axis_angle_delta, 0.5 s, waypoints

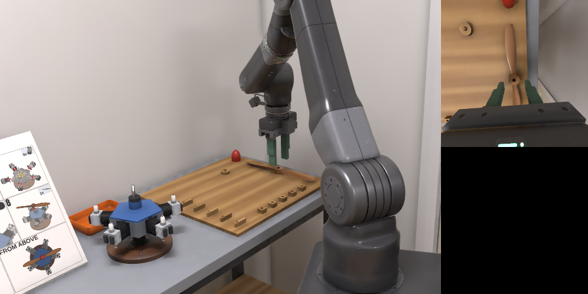R 321 -428 874, 0 0 -100, -41 -91 0, 44. Base. Camera -26 988 1424, 32 -89 -33, -94 -32 -6

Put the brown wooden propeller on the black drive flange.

position: 0.3 0.0 -2.3; rotation: -0.89 0.38 0.26 0.1
base: 0.0 0.0 0.0
